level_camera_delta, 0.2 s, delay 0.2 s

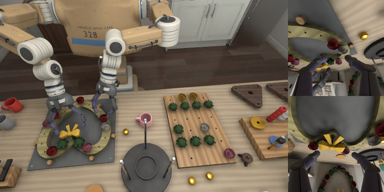R -303 545 266, 16 83 -54, 96 0 29, 85, tips 0 -52 146, 0 50 146. L -187 552 340, -25 83 -51, 90 0 -43, 47, tips 0 32 146, 0 -32 147. Base. Camera 655, -1 79 62, 100 1 0

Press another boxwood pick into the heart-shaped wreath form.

R528490520500475500499t500500500i500500500 L559483450500507500499t500500500i500500500 B500500500
